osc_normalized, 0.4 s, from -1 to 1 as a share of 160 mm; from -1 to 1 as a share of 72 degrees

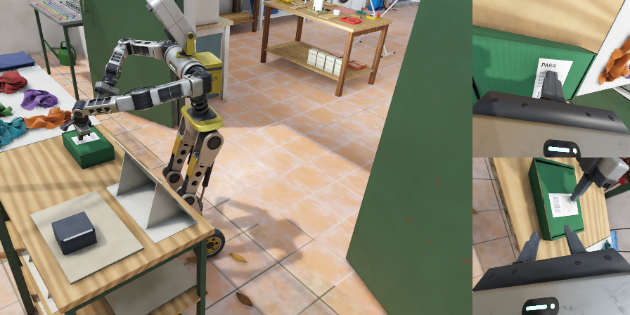R 458 -101 167, 43 51 -74, 80 16 58, 50. L 594 29 97, 8 -42 -91, 18 -89 42, 0. Base. Camera 726 1828 1114, -40 -73 -55, -89 45 6

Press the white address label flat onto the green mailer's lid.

[-0.029, -0.107, 0.052, 0.000, 0.000, 0.000, 0.09, -0.191, -0.036, -0.064, 0.000, 0.000, 0.000, 1.00, 0.000, 0.000, 0.000]
